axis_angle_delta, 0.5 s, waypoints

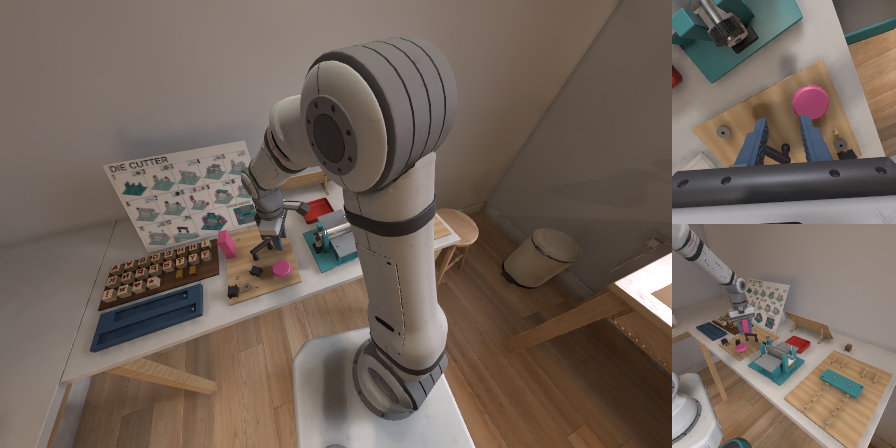R 428 218 125, 0 -1 -100, -97 23 0, 35. Base. Camera 1 135 657, 65 -13 -75, -19 -98 0

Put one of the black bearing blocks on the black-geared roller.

position: -2.5 9.5 -4.2; rotation: 0.05 0.01 -1.00 11.4
